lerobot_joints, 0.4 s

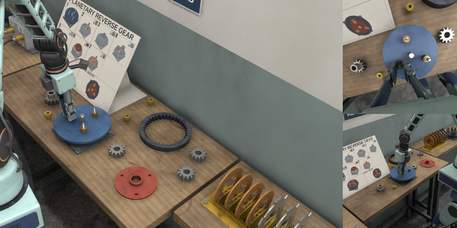R joints -52 23 -7 126 -4 26 42, 327 278 74, 12 1 -99, 13 -99 0, 19. Torso joints 399. Base. Camera -28 -714 934, 48 61 -64, 82 -57 7
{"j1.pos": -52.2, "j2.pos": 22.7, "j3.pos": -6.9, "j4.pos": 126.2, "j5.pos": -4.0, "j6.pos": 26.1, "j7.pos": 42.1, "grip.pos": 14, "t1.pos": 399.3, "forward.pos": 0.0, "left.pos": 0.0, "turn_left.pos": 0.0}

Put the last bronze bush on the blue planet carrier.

{"j1.pos": -52.3, "j2.pos": 22.7, "j3.pos": -6.9, "j4.pos": 126.2, "j5.pos": -4.0, "j6.pos": 26.1, "j7.pos": 42.1, "grip.pos": 24, "t1.pos": 399.3, "forward.pos": 0.0, "left.pos": 0.0, "turn_left.pos": 0.0}
